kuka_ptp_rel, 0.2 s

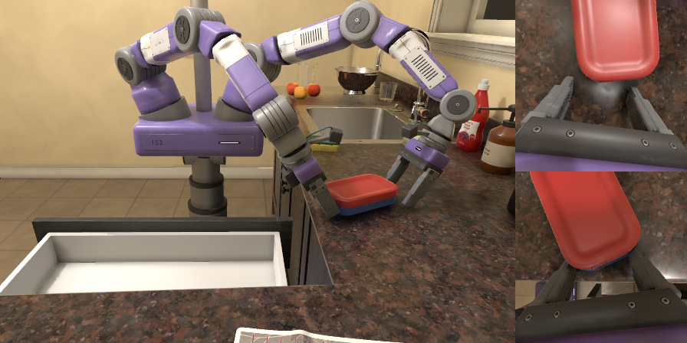R joints -47 80 -19 61 45 45 92, 445 311 930, -8 52 -85, 99 16 0, 80. L joints 51 47 3 67 6 68 47, 403 498 928, 7 -45 -89, -99 -16 0, 80. Torso joints 290. Camera 1123 138 1304, -91 3 -41, 3 100 2

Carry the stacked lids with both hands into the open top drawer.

R: PTP_REL {A1 3.21, A2 1.12, A3 1.74, A4 -3.35, A5 -0.74, A6 3.60, A7 -4.72}
R: GRIP(70.0)
L: PTP_REL {A1 1.69, A2 -1.29, A3 0.16, A4 2.59, A5 2.38, A6 -1.74, A7 1.14}
L: GRIP(70.3)
